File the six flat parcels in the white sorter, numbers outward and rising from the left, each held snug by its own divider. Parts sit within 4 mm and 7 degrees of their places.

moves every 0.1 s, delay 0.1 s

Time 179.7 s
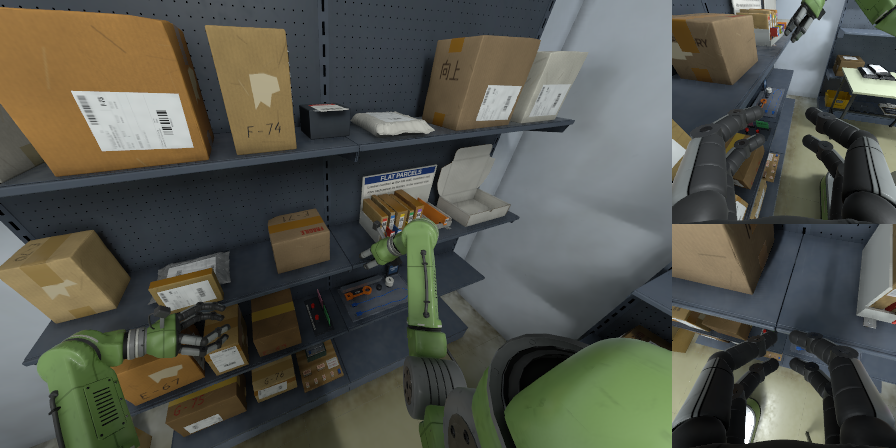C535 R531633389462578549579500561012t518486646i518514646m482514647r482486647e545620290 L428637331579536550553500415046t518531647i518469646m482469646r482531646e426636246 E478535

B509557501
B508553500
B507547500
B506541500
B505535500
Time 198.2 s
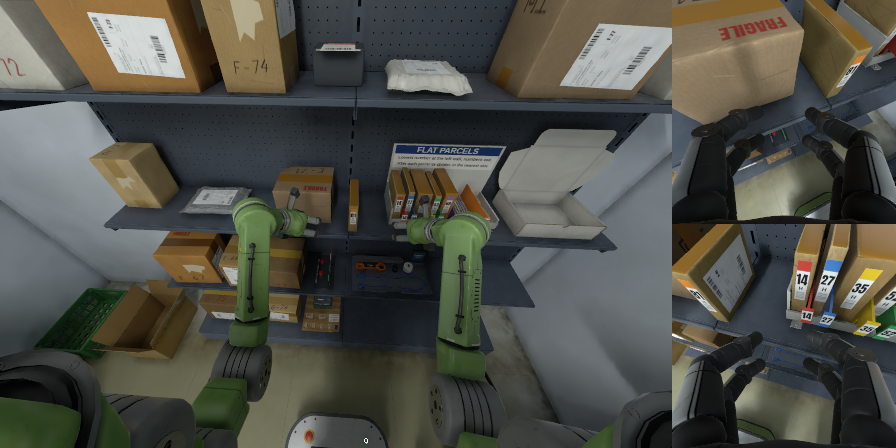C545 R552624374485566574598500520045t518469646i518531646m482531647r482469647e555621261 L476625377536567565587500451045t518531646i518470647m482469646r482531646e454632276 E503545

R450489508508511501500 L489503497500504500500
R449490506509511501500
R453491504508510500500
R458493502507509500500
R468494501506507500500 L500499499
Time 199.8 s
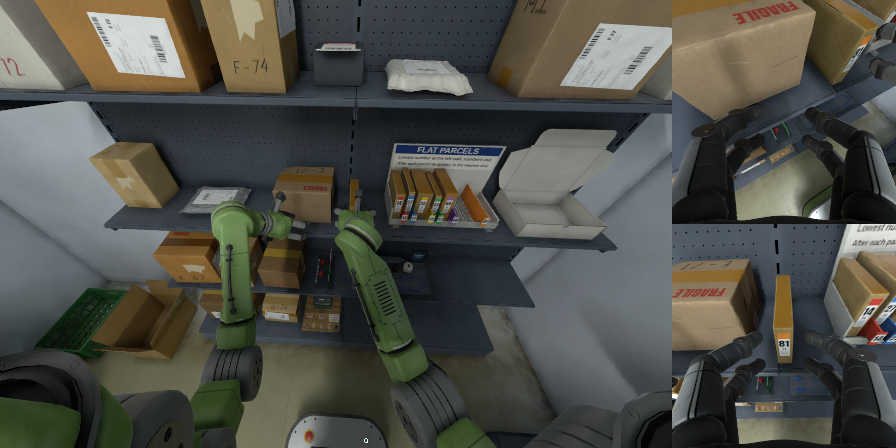C545 R517617379504550586600500495045t518469646i518531646m482531647r482469647e543622263 L472626376540567563585500447045t518531646i518470647m482469646r482531646e453632276 E503545

hold
hold
hold
R501505508e499495504 Le500494497
R502511518500501499500
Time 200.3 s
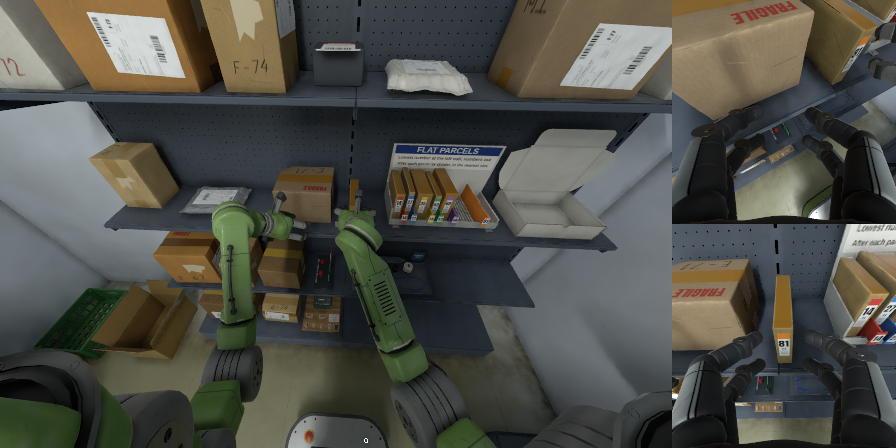C545 R517619380504550586600500495045t518469646i518531646m482531647r482469647e543623263 L472627376539567563585500447045t518531646i518470647m482469646r482531646e453632275 E503545

R502515525
R502517527
R502513523
R502510517
R501504508
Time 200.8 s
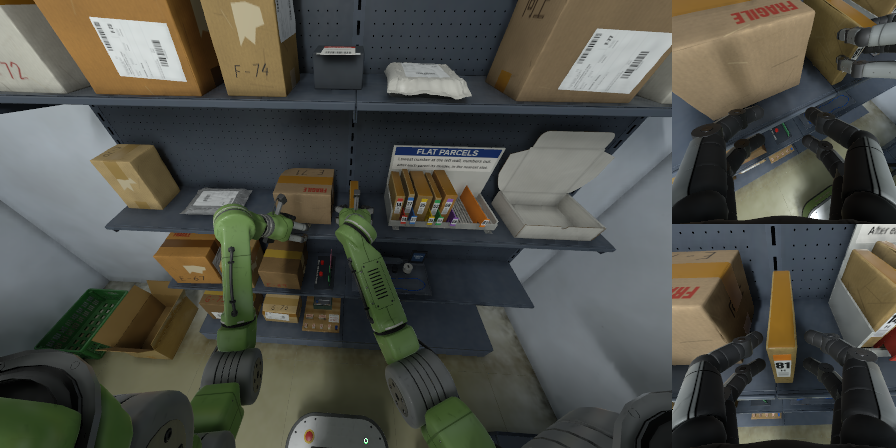C545 R518627393506550586600499494045t518469646i518531646m482531647r482469647e541622271 L472628376539567563585500447045t518531646i518470647m482469646r482531646e453632274 E503545

hold
hold
Rt500503500i500498500m500497500r500503500
Rt500505500i500496500m500495500r500505500
Rt500505500i500496500m500494500r500505500
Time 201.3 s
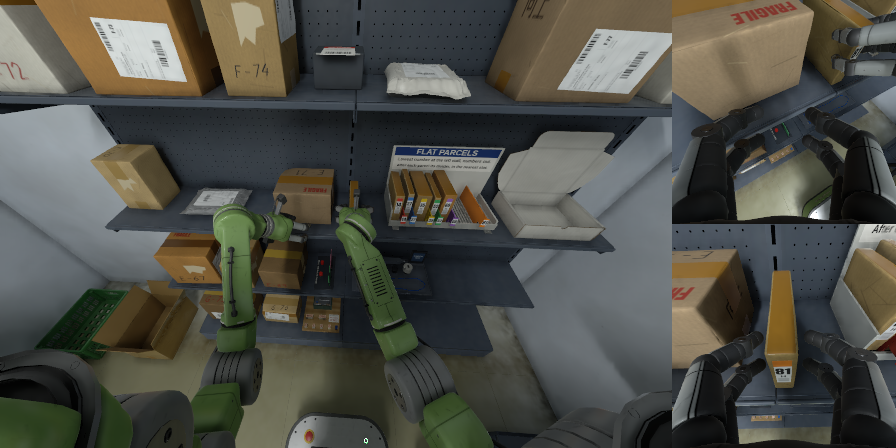C545 R518627393505550586600500494041t518472646i518529646m482529647r482471647e541622272 L472628376539567563585500447045t518531646i518470647m482469646r482531646e453632275 E503545

Rt500505500i500496500m500494500r500506500
Rt500505500i500496500m500494500r500506500
Rt500505500i500496500m500494500r500506500
Rt500505500i500496500m500494500r500506500
Rt500499500i500496500m500499499r500500499
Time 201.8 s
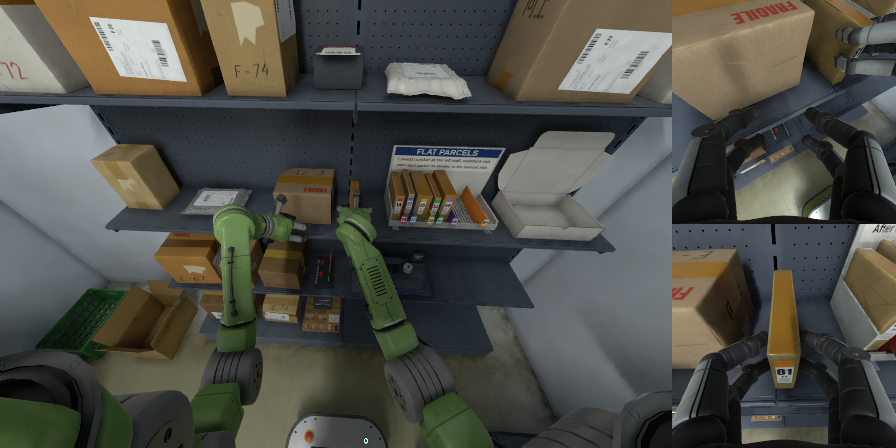C545 R518627393505550586600500494029t518478647i518524647m482523648r482478647e541622272 L472628376539567563585500447045t518531646i518470647m482469646r482531646e453632275 E503545

Rt500502499i500497499m500495498r500504498
Rt500506498i500493498m500490497r500510497
Rt500510497i500490497m500487496r500514496
Rm500487496
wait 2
E492498
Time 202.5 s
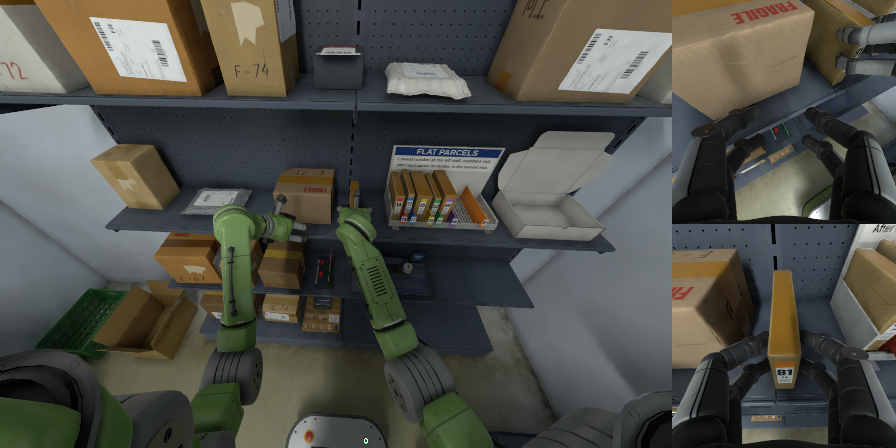C545 R518627393505550586600500494027t518479646i518523646m482522647r482479646e541622272 L472628376539567563585500447045t518531646i518470647m482469646r482531646e453632275 E503545

E468491
E435481
E406472
E394468
E404471
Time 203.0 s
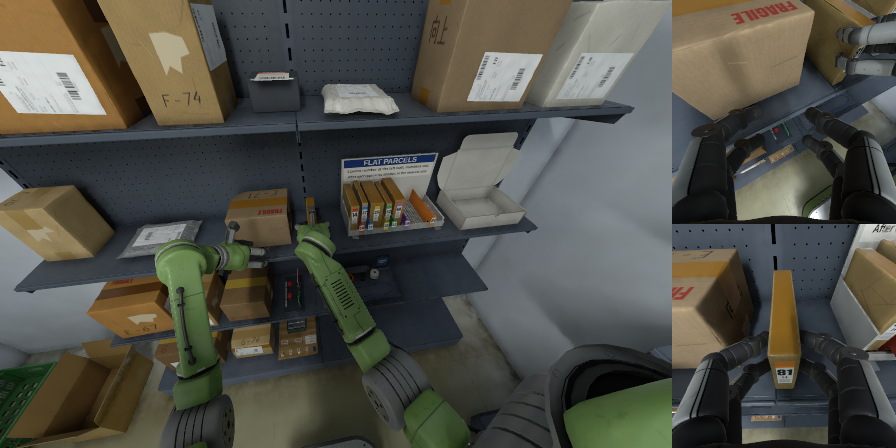C539 R463629388476550583596500527027t518479646i518523646m482522647r482479646e525624280 L426630356516567573597500478045t518531646i518470647m482469646r482531646e441635254 E484539

E433479
hold
hold
hold
hold
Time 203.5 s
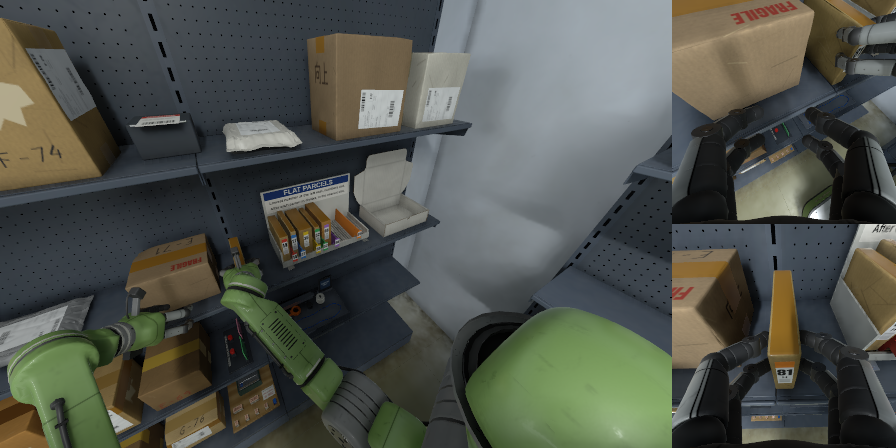C535 R428631373458550576587500549027t518479646i518523646m482522647r482479646e513626283 L399632334499567574600500501045t518531646i518470647m482469646r482531646e437636238 E471535

hold
hold
R504491500
R507482501500500501500
R516472503501500501500
R526466506502500501500 L501499499
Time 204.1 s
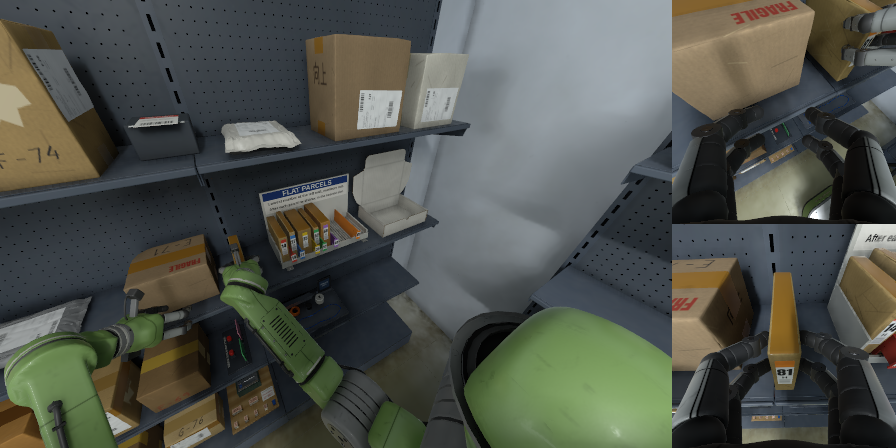C535 R432623374457549576587500549027t518479646i518523646m482522647r482479646e514625284 L399632334499567574600500501045t518531646i518470647m482469646r482531646e437636238 E471535

R532460507502499502500
R535458508502499502500
R537457510502499501500
R538458511503500501500
R539460512
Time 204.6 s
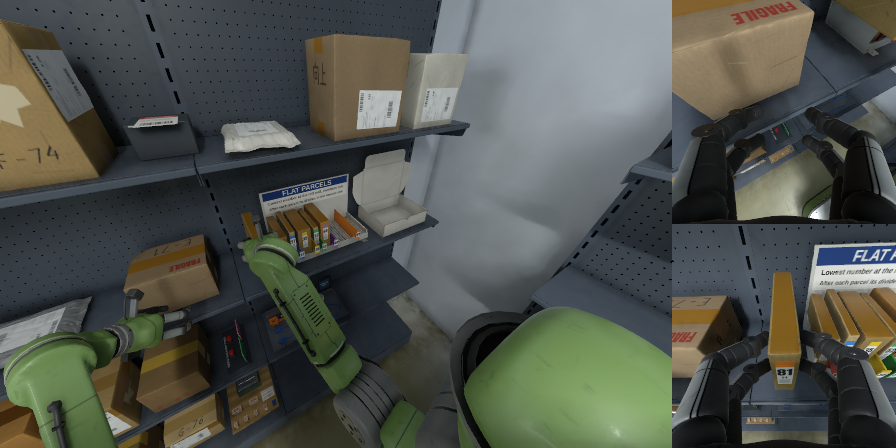C535 R451601380455545577586500550027t518479646i518523646m482522647r482479646e519620286 L398632334499567574600500501045t518531646i518470647m482469646r482531646e437636238 E471535

R541464514502500501500
R544468516
R546473518502500500500
R548478521
R549484523501501499500
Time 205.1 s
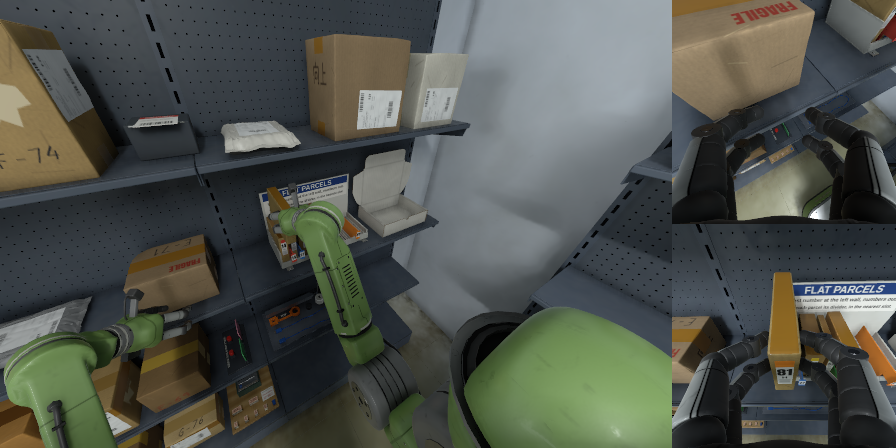C535 R475587391454544578586499551027t518479646i518523646m482522647r482479646e526614292 L398632334499567574600500501045t518531646i518470647m482469646r482531646e437636238 E471535

R549489524501501498500
R549493525502501498500
R549498527i500489497r500511497
R548504527501502498500
R546511528
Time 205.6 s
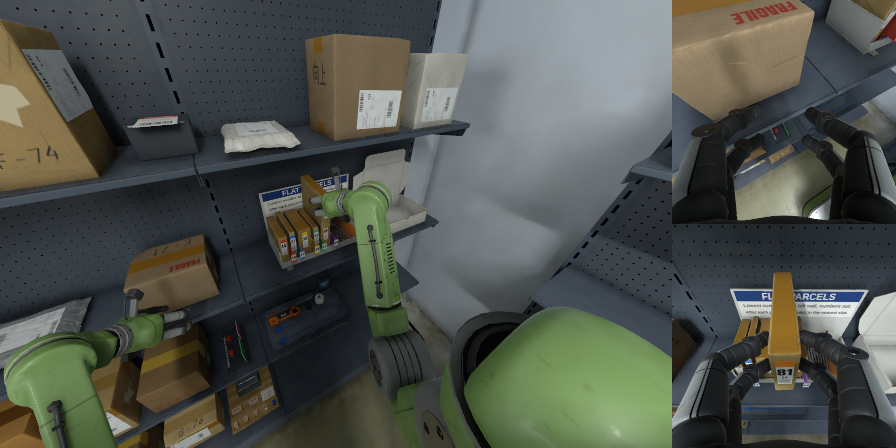C535 R498585404457544579587496550027t518479646i518522646m482522647r482479646e535611299 L398632334499567574600500501045t518531646i518470647m482469646r482531646e436636238 E471535

R542517528501501498500
R535524525500501498500e513507514 Le500499501
R526529521499500499500
R515534516498499500500
R506537512497499500500
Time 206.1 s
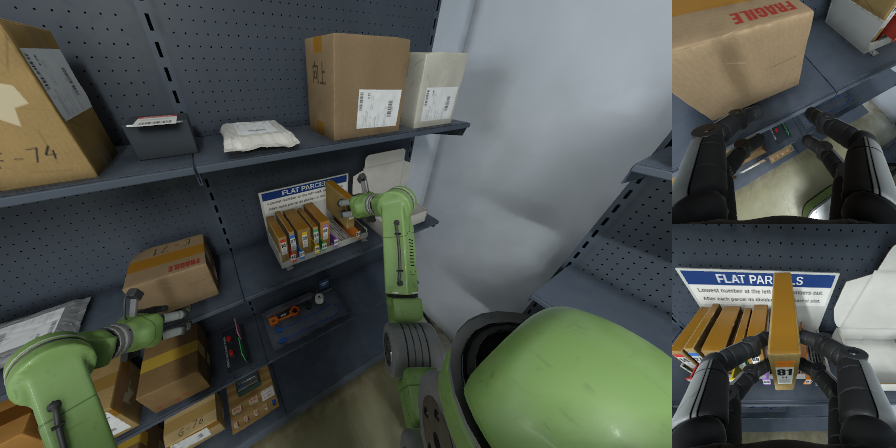C535 R514600418458547578586495550027t518479646i518522646m482522647r482479646e541614305 L398631333499567574600500501045t518531646i518470647m482469646r482531646e436636238 E471535

R498540508496498501500
R493541505496498501500
R492533502497498501500
R494522500497498501500
R497509499
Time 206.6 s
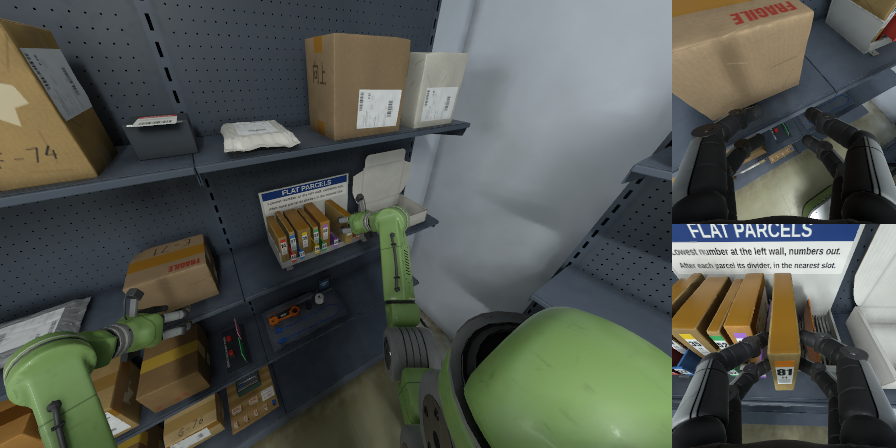C535 R512619421454552572584500554027t518479646i518522646m482522647r482479646e541618305 L398631333499567574600500501045t518531646i518470647m482469646r482531646e437636238 E471535

hold
R500498498
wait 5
R500498498
hold
hold
hold
R495501497502500500500
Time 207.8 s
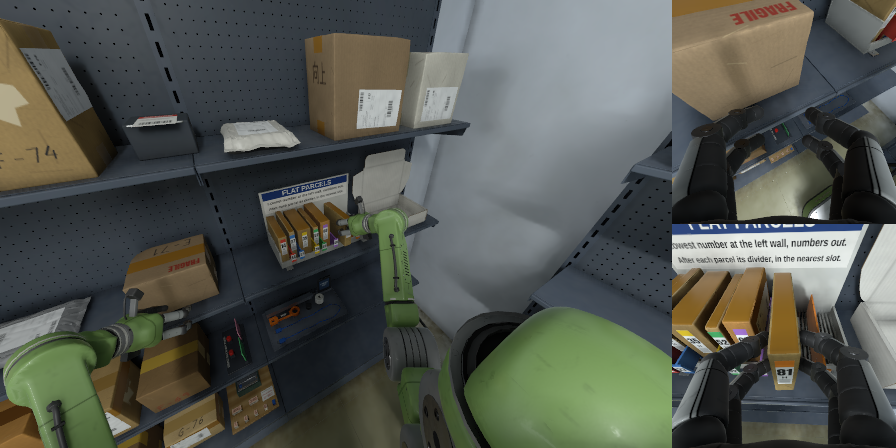C535 R512619421454552572584500554027t518479646i518522646m482522647r482479646e541618305 L398631333499567574600500501045t518531646i518470647m482469646r482531646e436636238 E471535

R490504497
R489505498501500499500
R492504499500500498500
R496505500498500498500
R498506501497500498500t500506498i500491497m500491498r500508498
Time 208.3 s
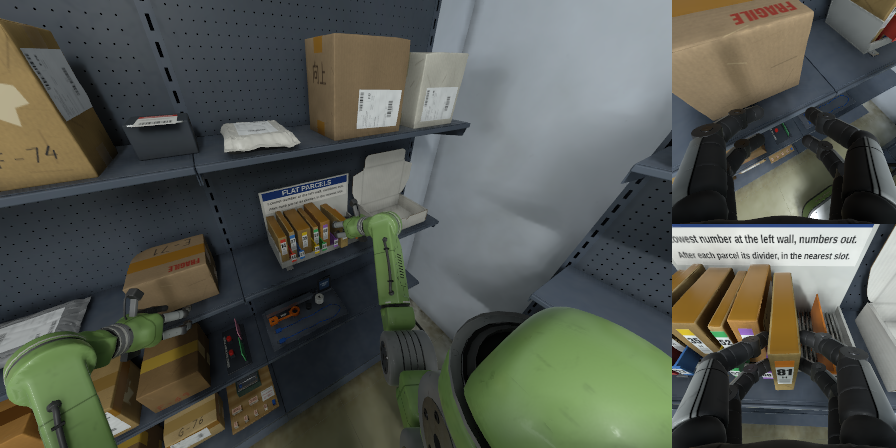C535 R508622421455553572584498554027t518479646i518522646m482522647r482479646e539619305 L398631333499567574600500501045t518531646i518470647m482469646r482531646e437636238 E471535

R499504501t500502499i500497499m500497499r500503499
Rt500499500i500501500m500501500r500499500
Rt500499500i500501500m500501500r500499500
Rt500498500i500502500m500502500r500498500
Rt500498500i500502500m500502500r500498500
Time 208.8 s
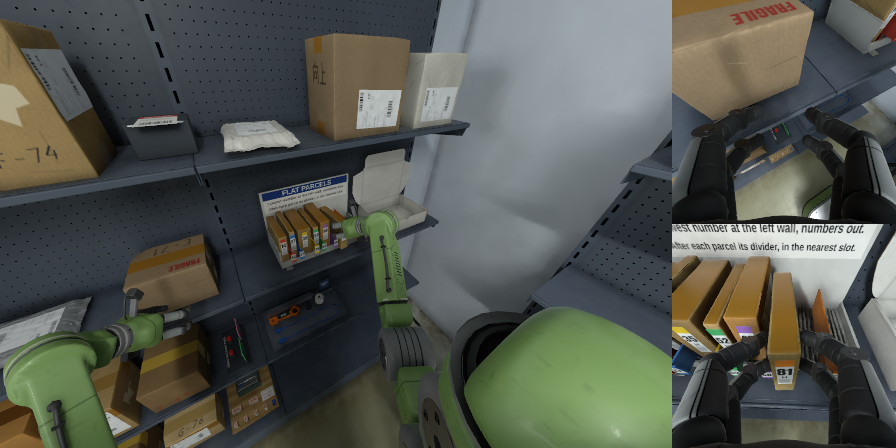C535 R507624422456555571584498554031t518478647i518524646m482524647r482477647e539619306 L398631334499567574600500501045t518531646i518470647m482469646r482531646e436636238 E471535

Rt500495500i500505500m500505500r500495500
Ri500503500m500504500
hold
hold
hold
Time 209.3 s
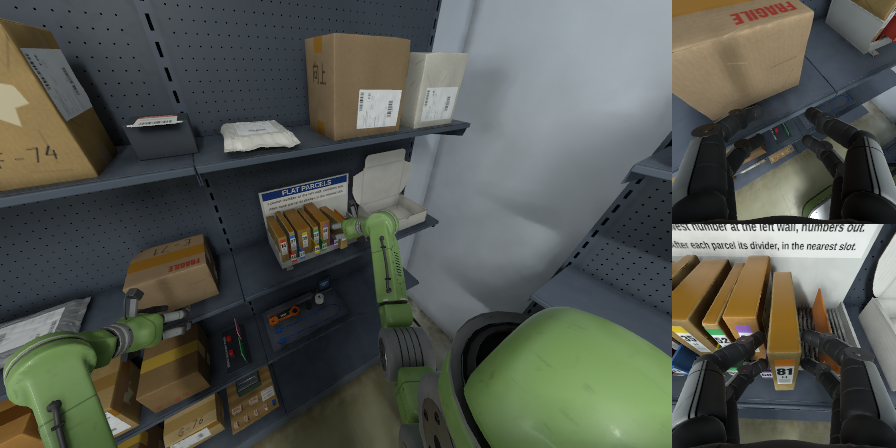C535 R507624422456555571584498554040t518472647i518528646m482528647r482472647e539619306 L398631334499567574600500501045t518531646i518470647m482469646r482531646e436636238 E471535

hold
R502499495503500502500
R505500492507500505500
R507502488511499508500
R509502485514499509500
R510502483515500510500
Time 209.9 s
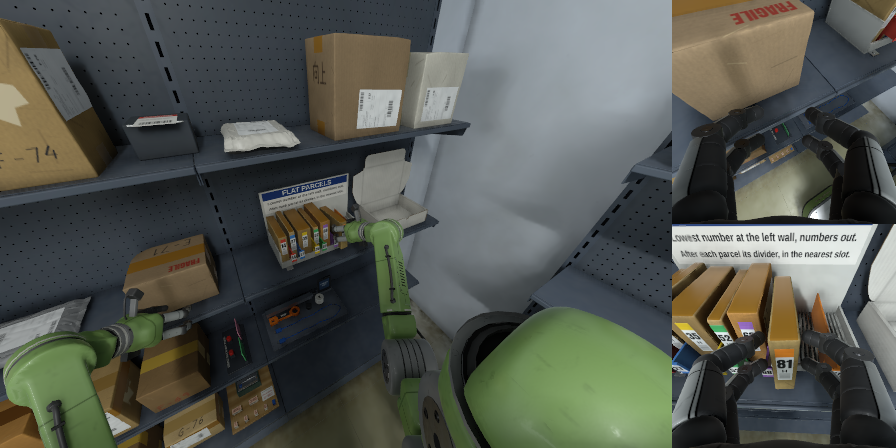C535 R509624418451542576584499554040t518472647i518528646m482528647r482472647e541626296 L398631333499567574600500501045t518531646i518470647m482469646r482531646e437636238 E471535

R510502484515500511500
R509501487514500510500
R508501490511500507500
R509502496509501506500
R512501502509502506500
